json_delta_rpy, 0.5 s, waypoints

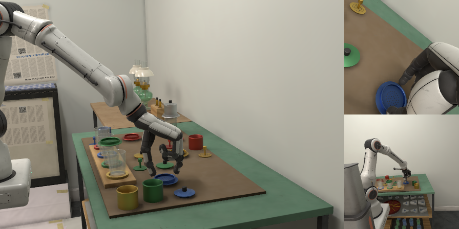R 614 -240 833, -1 -4 -100, 100 -7 0, 32, tips 22 29 177, 22 104 178, 9 62 106, -14 57 94, -30 55 84. Base. Camera 307 -1441 1270, 26 94 -21, 96 -28 -3

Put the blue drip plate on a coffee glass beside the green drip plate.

{"arm": {"position": {"x": 0.3, "y": 0.0, "z": -7.5}, "grip": 0.19, "thumb": {"thumb_x": 0.0, "thumb_y": 6.0, "thumb_z": 0.0}, "index": {"index_x": 0.0, "index_y": -7.0, "index_z": 0.0}, "middle": {"middle_x": 0.0, "middle_y": 0.5, "middle_z": -0.6}, "ring": {"ring_x": -0.2, "ring_y": -0.6, "ring_z": -0.8}, "little": {"little_x": 0.3, "little_y": -0.1, "little_z": -0.1}}, "base": {"forward": 0.0, "left": -0.1, "turn_left": 0.0}}
